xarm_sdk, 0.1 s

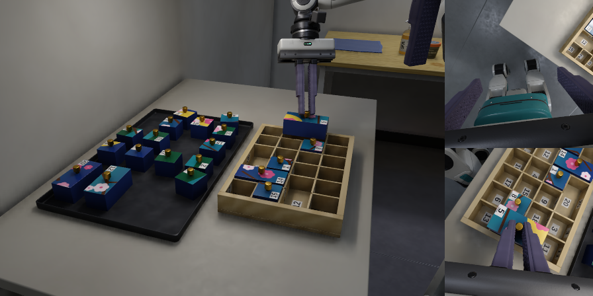R 152 -532 110, 20 48 -86, 93 -37 0, 13. L 301 -53 362, 0 0 -100, 0 -100 0, 128. Base. Camera 670 203 484, -33 -81 -48, -92 38 -1
right.set_servo_cartesian([151.9, -531.5, 109.6, 179.8, -31.1, 68.1])
right.set_gripper_position(84)
left.set_servo_cartesian([300.7, -53.0, 362.2, 179.9, 0.0, 0.1])
left.set_gripper_position(850)
base.move(0.0, 0.0, 0.0)

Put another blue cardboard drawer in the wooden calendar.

right.set_servo_cartesian([151.8, -531.5, 103.8, 179.8, -31.1, 68.1])
right.set_gripper_position(0)
left.set_servo_cartesian([300.7, -52.9, 362.2, 179.9, 0.0, 0.1])
base.move(-0.3, 0.0, 0.0)
